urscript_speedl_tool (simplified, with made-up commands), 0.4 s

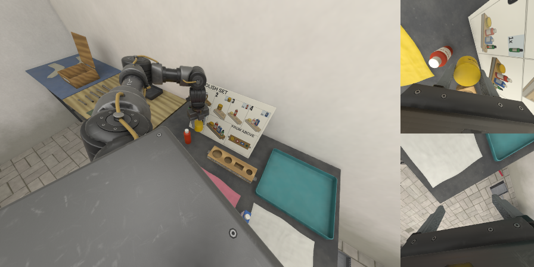R 467 516 -132, 0 100 0, 78 0 62, 110. L -11 583 538, 0 100 0, 91 -1 41, 53. Base. Camera 716, 0 78 63, 100 0 0

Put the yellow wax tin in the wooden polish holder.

right: speedl(in_tool([0.000, 0.000, 0.000, 0.00, 0.00, 0.00]), a=5)
right: rq_move(0)
left: speedl(in_tool([-0.222, 0.052, 0.033, 0.00, 0.01, -0.02]), a=5)
left: rq_move(152)
set_base([0.000, 0.000, 0.000])
